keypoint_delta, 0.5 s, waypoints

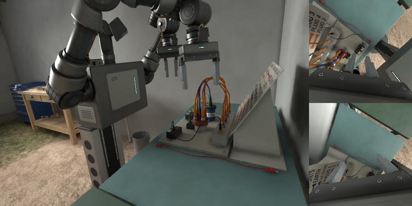R 139 90 517, 3 99 -10, -99 1 -16, 93. L 71 75 745, 0 100 -1, -99 0 13, 28. Base. Camera 1237, -2 26 97, 100 9 0

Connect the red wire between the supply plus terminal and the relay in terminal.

R541582489528483501570483403 L441566469490495537490495565 B500500500
